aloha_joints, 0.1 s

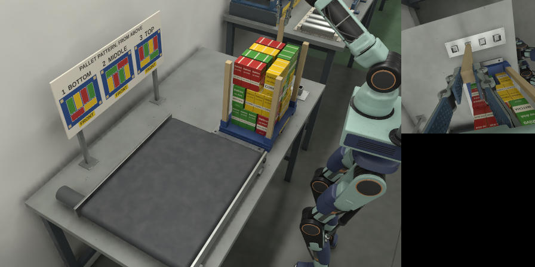R joints 5 52 -70 73 48 85 27, 466 -379 294, 0 -1 -100, -99 11 0, 21. Torso joints 424. Base. Camera 174 1191 1065, 29 -66 -69, -91 -41 0
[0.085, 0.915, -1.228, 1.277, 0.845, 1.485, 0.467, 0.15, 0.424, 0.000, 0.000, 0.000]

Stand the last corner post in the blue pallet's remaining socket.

[0.067, 0.883, -1.264, 1.217, 0.827, 1.566, 0.509, 0.09, 0.424, 0.000, 0.000, 0.000]
